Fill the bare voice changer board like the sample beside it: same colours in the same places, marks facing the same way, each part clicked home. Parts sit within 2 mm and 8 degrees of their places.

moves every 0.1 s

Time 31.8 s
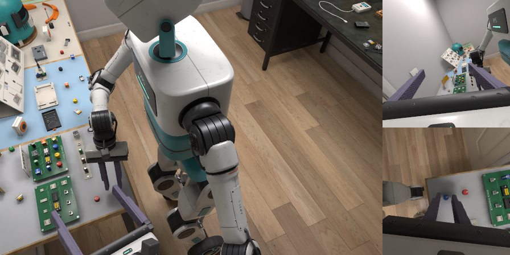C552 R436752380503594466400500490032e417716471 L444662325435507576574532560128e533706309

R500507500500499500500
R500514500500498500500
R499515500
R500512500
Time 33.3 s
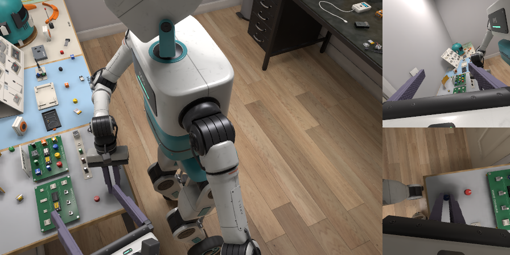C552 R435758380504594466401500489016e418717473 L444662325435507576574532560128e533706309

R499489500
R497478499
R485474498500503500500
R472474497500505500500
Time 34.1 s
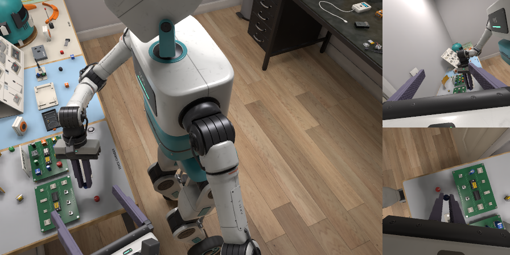C552 R410745377500594466400501502016e410709470 L444662325435507576574532560128e533706309

R455502496499507501500
R461504496500506501500
R472507497500505500500
R483509498
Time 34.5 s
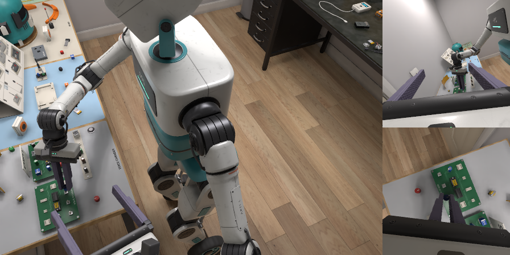C552 R395748376497594466401501510016e407707470 L444662325435507576574532560128e533706309

R491506499
R497502500500501501500
hold
hold
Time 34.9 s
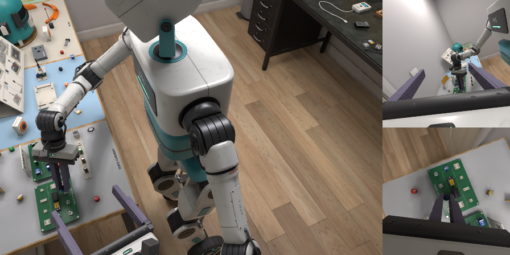C552 R394749376496594466401500511016e407707470 L444662325435507576574532560128e533706309

R501502500
R501504500
hold
R500502501
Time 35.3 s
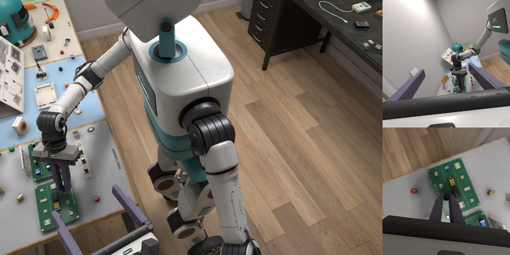C552 R394750376496594466401500511016e407707470 L444662325435507576574532560128e533706309

R500503501
R500505500
R500506500
R500506500500500500500
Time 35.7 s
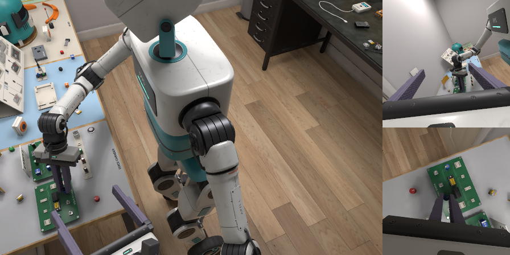C552 R394752376496594466401500511016e408708471 L444662325435507576574532560128e533706309

hold
R500501500
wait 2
R501506501
R501510501
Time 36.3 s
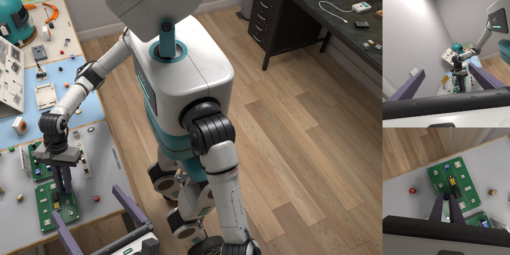C552 R394752376495594465401499512016e408708471 L444662325435507576574532560128e533706309

R501514502
R502517502
R502518502
R502516502
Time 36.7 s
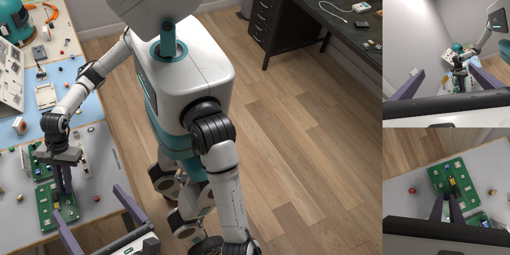C552 R394753376495593464401499511016e408708472 L444662325435507576574532560128e533706309

R501512501
R501507501
R501504500
R501502500
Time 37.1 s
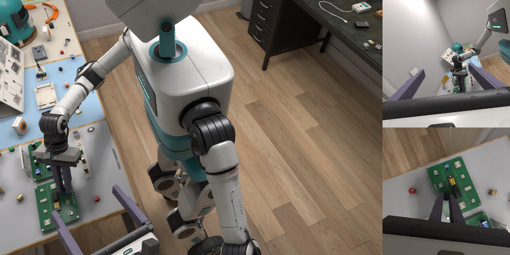C552 R394753376495594465401499511016e408708472 L444663325435507576574532560128e533706309

hold
hold
R501500500
R501498500
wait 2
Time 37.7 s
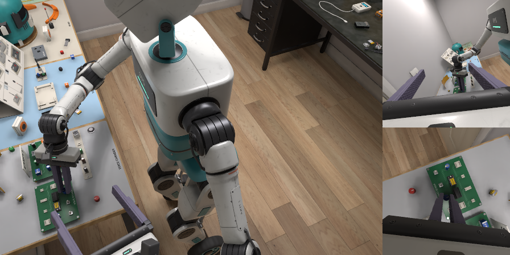C552 R394753376496594466401499511016e408708471 L443662325435507576574532560128e533706309

hold
R501498500500500500510
R501498500500500500509
hold
hold
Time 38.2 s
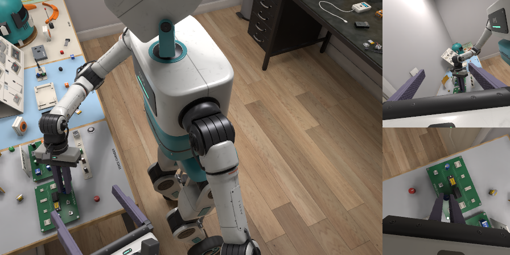C552 R394752376495594466401499511022e408708471 L443662325435507576574532560128e533706309

hold
hold
R501495503500501500500
R504484508500503500500e500500504
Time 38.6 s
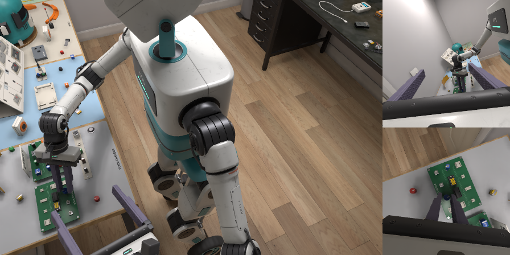C552 R395751377495594466401499512025e408707472 L444662325435507576574532560128e533706309

R509482519500506500500e502503513
R516490532500509499500e506507526
R519498539500511499500e509510532
R518502537501511500500e511509531
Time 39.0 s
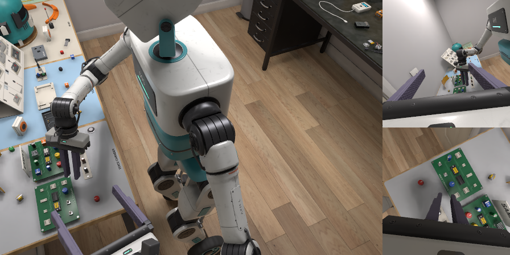C552 R401746389491594466403500524025e410710482 L444663325435507576574532560128e533706309

R516506530501509500500
R511510521501507499500
R506510512501504499500
R502505504
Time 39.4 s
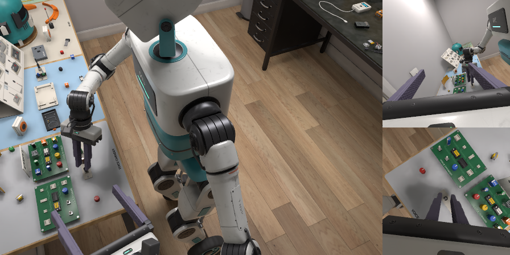C552 R406749399488594468406500535025e415713490 L444662325435507576574532560128e533706309

hold
R500500500
hold
R500504500
R500511500500501500500
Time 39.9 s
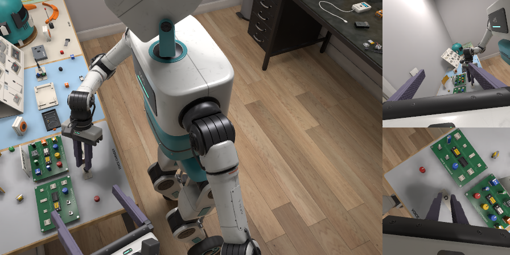C552 R406750399488594468406500535025e415713491 L444662325435507576574532560128e533706309

R500515500
R500514500
R499510501
hold
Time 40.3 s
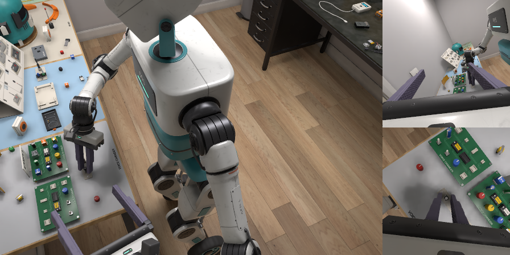C552 R406756399488594468407500536025e417714492 L444662325435507576574532560128e533706309

hold
R501500500500500500475
hold
hold
hold
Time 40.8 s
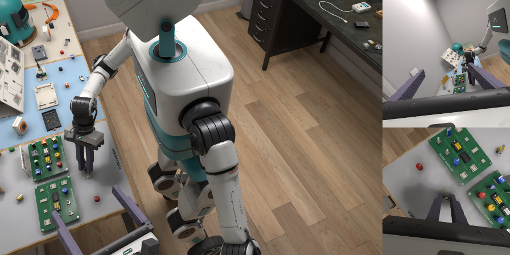C552 R406756399488594468407500536013e417714492 L444662325435507576574532560128e533706309

hold
hold
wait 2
R499489499
R496478498
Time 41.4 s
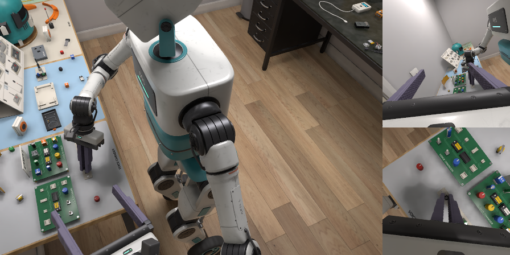C552 R406754399488594468407500536011e416714492 L444662325435507576574532560128e533706309

R486474491
R475476483500501500500
R465484477
R460493474
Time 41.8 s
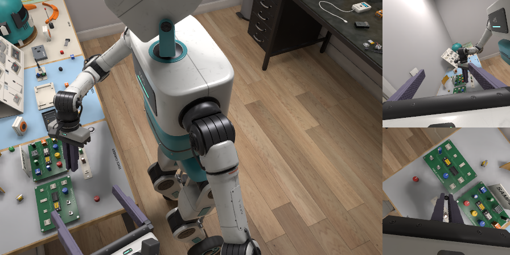C552 R396744393488594469407500536011e410709483 L444662325435507576574532560128e533706309

R458498473
R459501474
R463505476e494492477
R468509480e498495480
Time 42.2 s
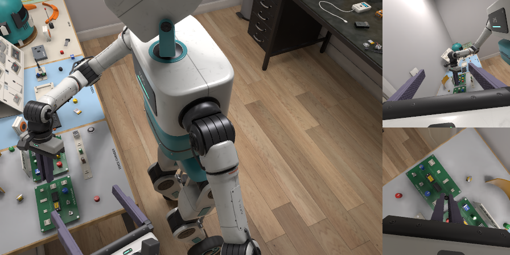C552 R378745381488594469407501536011e405704472 L444663325435507576574532560128e533706309

R479514488
R490517495
R497513499
R500505500
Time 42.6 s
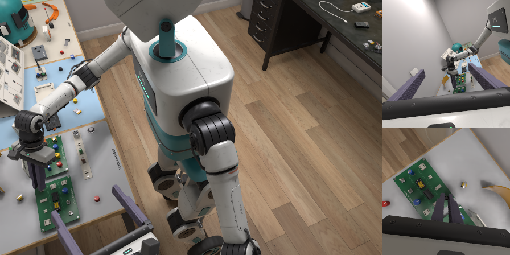C552 R372751378488594468407500536011e405704468 L444662325435507576574532560128e533706309

hold
R500500500
hold
R500502500
R500504500
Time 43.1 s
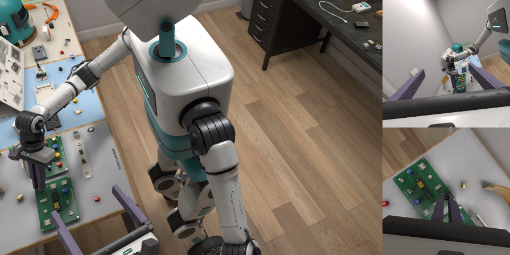C552 R372751378487594468407500536011e405704469 L444662325435507576574532560128e533706309

R500503500499500501500
R500501500
R500503501500500500500
R500506501
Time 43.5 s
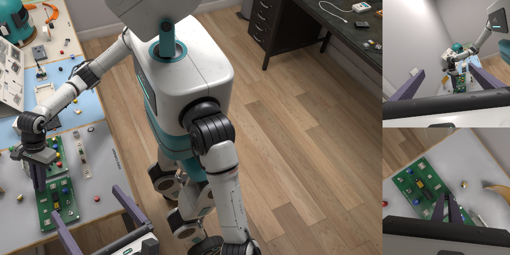C552 R372752378487594467407500536011e406705469 L444662325435507576574532560128e533706309

R500505500
R500502500
hold
hold
R501507501
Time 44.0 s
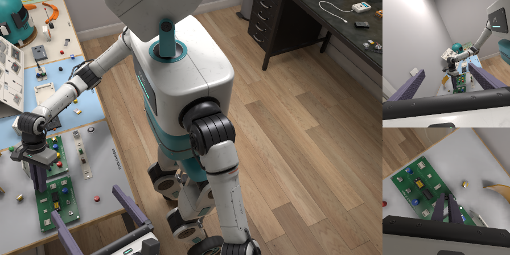C552 R372753378487594467407500536011e406705469 L444662325435507576574532560128e533706309

R501512501
R501516501
R502520502
hold
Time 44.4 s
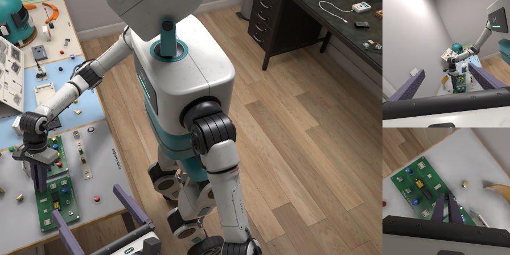C552 R372753378485593466407499536011e407706470 L444662325435507576574532560128e533706309

R501519502
R501513502
R501508501
R500505500
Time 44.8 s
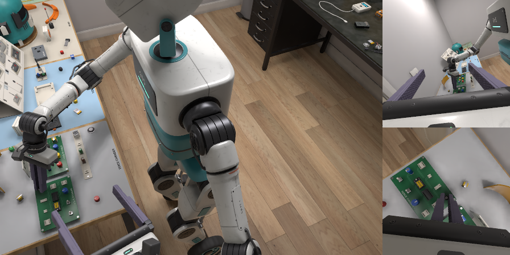C552 R372753378486593466407499536011e406706470 L444663325435507576574532560128e533706309

R500502500
hold
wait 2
R500500500
R500498500
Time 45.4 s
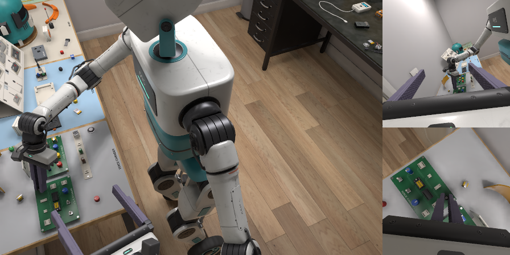C552 R372753378487593467407500536011e406705470 L444662325435507576574532560128e533706309

hold
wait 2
R500498500501500500510
R500498500501500500509
hold
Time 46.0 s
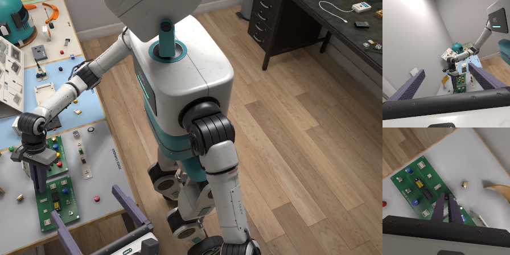C552 R372753378487594468407500536011e406705469 L443662325435507576574532560128e533706309

hold
hold
hold
R499494500500500500510
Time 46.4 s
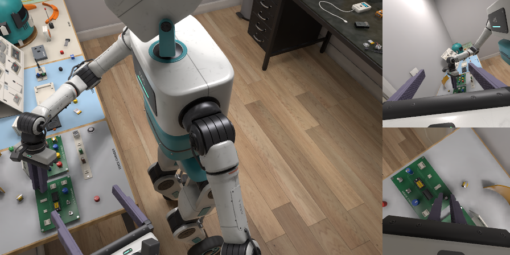C552 R372753378487594468407499536020e406705469 L444662325435507576574532560128e533706309

R496483499500501500500
R487480495500505500500
R475488490500511499500
R468497488500514499500
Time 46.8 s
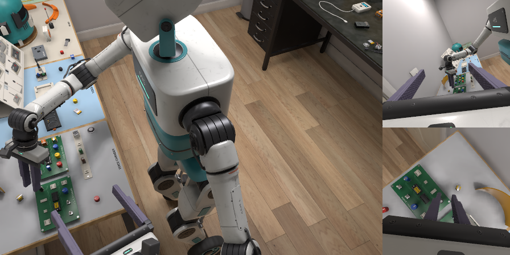C552 R366746376485594469410500544030e403700465 L444662325435507576574532560128e533706309

R468504487500514500500
R474509490500511501500
R485514494500507500500
R492513497500504500500
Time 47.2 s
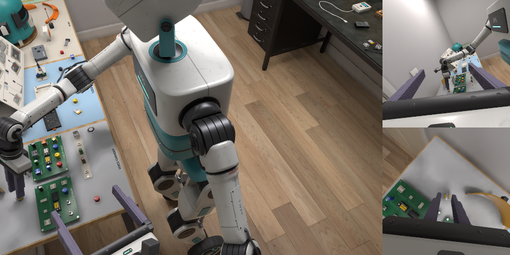C552 R355750372481594472419501558030e403697456 L444662325435507576574532560128e533706309

R497507499500502501500
R500501500
Re502504500
hold
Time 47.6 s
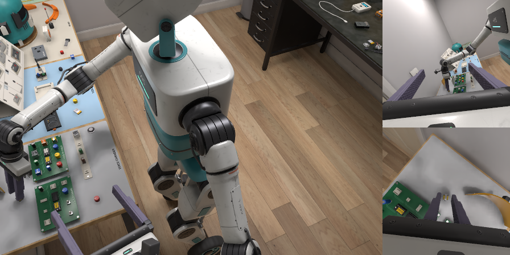C552 R354751372480594473420500560030e404698456 L444662325435507576574532560128e533706309

hold
hold
R500511500
R500520500500499500470
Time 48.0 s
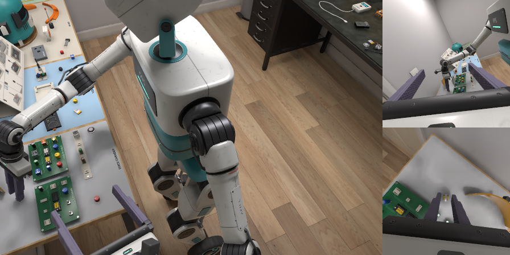C552 R354753372479594473420500560030e404699455 L444662325435507576574532560128e533706309

R500516500
hold
hold
hold
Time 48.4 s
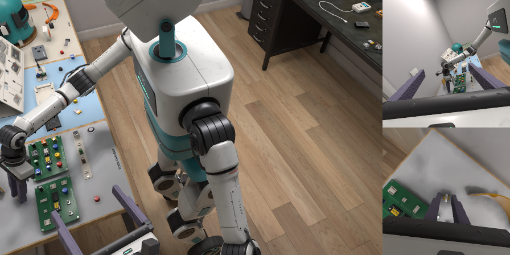C552 R354757371480594472419500559030e405700455 L444662325435507576574532560128e533706309

hold
hold
hold
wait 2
R500489500
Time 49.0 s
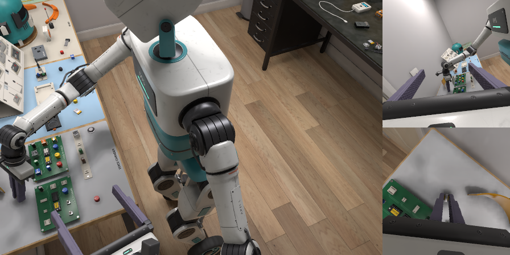C552 R354757372480594472419500559014e405700455 L444662325435507576574532560128e533706309

R501477500
R505473502500494500500
R509476504500488500500
R513481506500485500500
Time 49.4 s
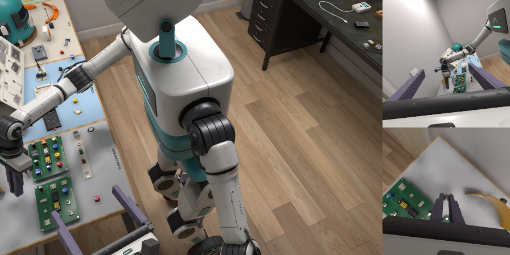C552 R356747372482594470414500552014e402697458 L444662325435507576574532560128e533706309

R517485507500483499500
R520490508500482499500
R521494509500483499500
R522497510501483500500e501505512
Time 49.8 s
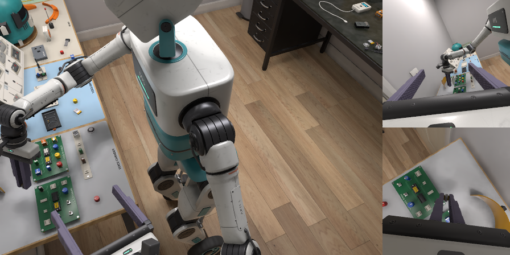C552 R365742376490594467404500528014e401697465 L444662325435507576574532560128e533706309

R522498509500483500500
R523499509500483499500
R522500510500483499500
R522501509500483500500
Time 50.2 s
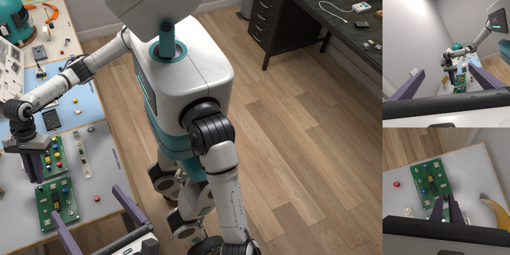C552 R375741380499594465400500501014e401699470 L444662325435507576574532560128e533706309

R523502509501483500500
R522504510501483499500
R521506509500483499500
R519510508500483500500
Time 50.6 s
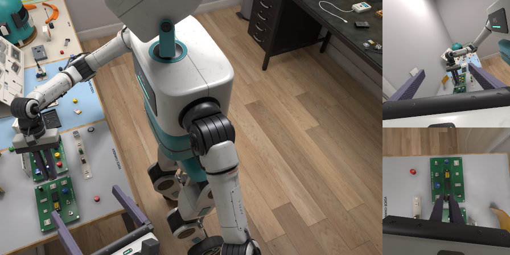C552 R385743384508594467403500475014e402700475 L444662325435507576574532560128e533706309

R517514507500484500500
R511518504500490499500
R504519502500496499500
R501512501500499500500
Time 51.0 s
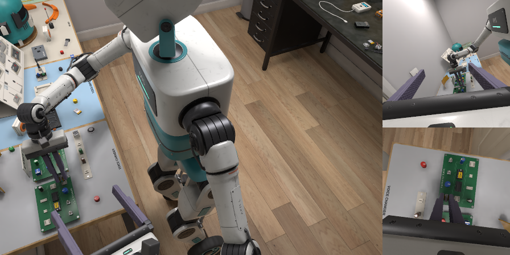C552 R390750386514594469408501460014e403702477 L444662325435507576574532560128e533706309

hold
hold
R500500500
hold
R500502500
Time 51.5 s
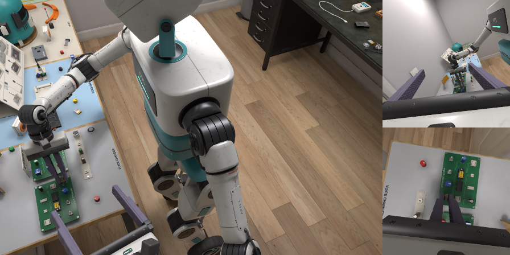C552 R390751386514594469408500460014e404703477 L444662325435507576574532560128e533706309

R500504500500501500500
hold
R500502500
R500503500
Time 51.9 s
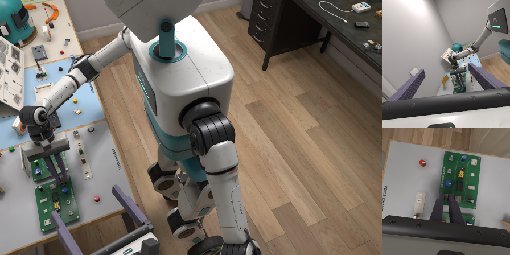C552 R390753386514594468408500461014e404703477 L444662325435507576574532560128e533706309

R500505500
R500504500
R500502500
R500502500500500500500
hold
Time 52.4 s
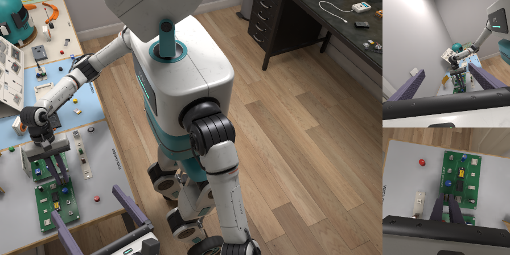C552 R390753386514594468408500460014e404703477 L444662325435507576574532560128e533706309

R500503500e503504499
R500507501
R501512501
R501516502
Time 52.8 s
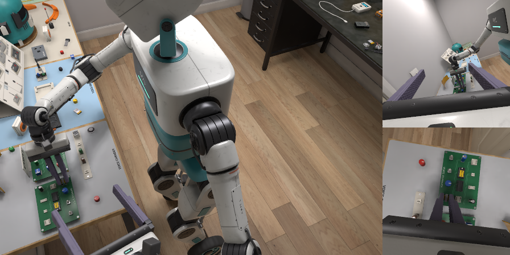C552 R390754386513593467408499460014e405704477 L444662325435507576574532560128e533706309

R502520502
R502520502
R501519502
R501514502
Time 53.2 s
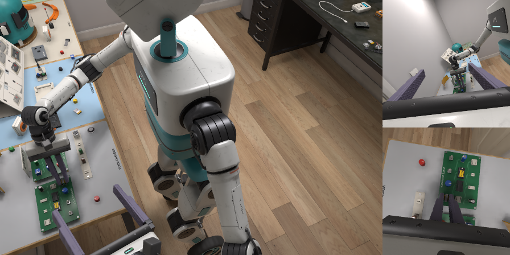C552 R390754386513593466408499460014e405704478 L444662325435507576574532560128e533706309

R501508501
R500505500
R500502500
hold
hold
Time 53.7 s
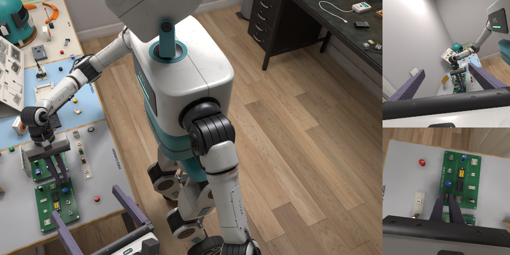C552 R390754386514593467408500460014e405704478 L444662325435507576574532560128e533706309

R500500500
R500498500
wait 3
R500498500501500500510
R500498500500500500508
hold
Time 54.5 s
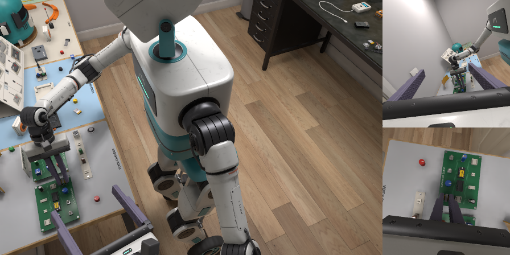C552 R390754386514594468408500460014e405704477 L443662325435507576574532560128e533706309

hold
hold
R500501500501500500500
R502494499501501500509
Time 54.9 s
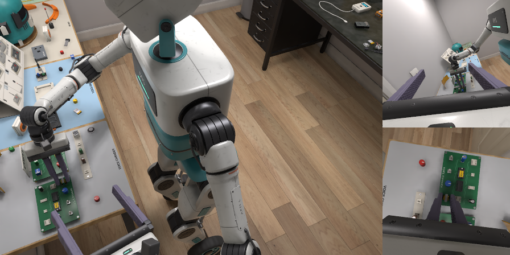C552 R390753386514594468408500460022e405704477 L444662325435507576574532560128e533706309

R506482498
R517479493500503500500
R532487486500507500500
R543496482500510500500
